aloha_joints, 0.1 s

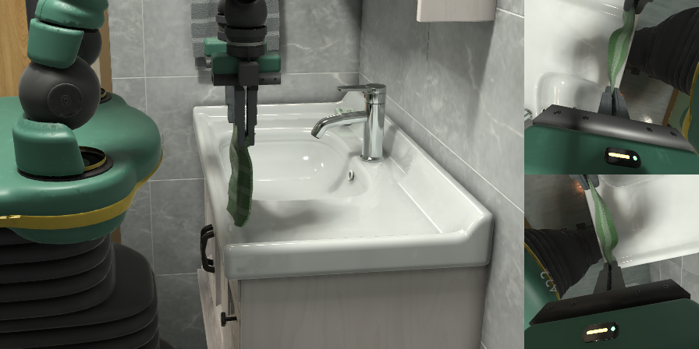R joints -11 11 25 120 -6 50 -49, 346 -3 975, 0 0 -100, 100 -4 0, 4. L joints 5 3 14 131 -1 47 -82, 352 149 973, 0 0 -100, -100 4 0, 4. Torso joints 613. Base. Camera 134 -1317 1376, 17 93 -33, 98 -18 1
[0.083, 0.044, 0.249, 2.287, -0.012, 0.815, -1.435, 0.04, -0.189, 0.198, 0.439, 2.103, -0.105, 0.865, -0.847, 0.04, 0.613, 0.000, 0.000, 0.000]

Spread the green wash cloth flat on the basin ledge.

[0.072, 0.197, 0.242, 2.228, -0.070, 0.720, -1.397, 0.00, -0.194, 0.327, 0.402, 2.058, -0.176, 0.788, -0.825, 0.00, 0.613, 0.000, 0.000, 0.000]
